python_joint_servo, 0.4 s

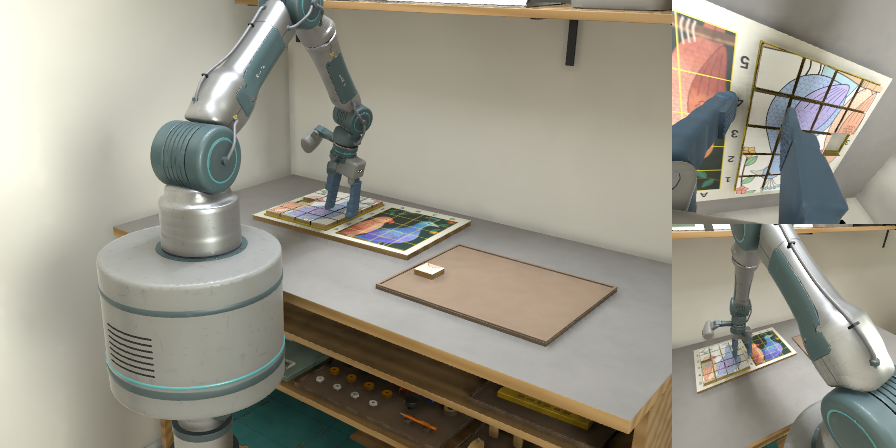R joints -3 45 98 25 38 -13, 607 95 56, 1 26 -97, 7 96 26, 56. Torso joints 211. Base. Camera -933 -969 652, 78 53 -33, 56 -83 0
arm.servo_j([-0.054, 0.790, 1.710, 0.434, 0.662, -0.225])
arm.gripper.move(0.056)
torso.move(0.211)
base.move(0.000, 0.000, 0.000)

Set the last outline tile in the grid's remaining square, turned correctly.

arm.servo_j([0.070, 0.685, 1.838, 0.404, 0.663, -0.313])
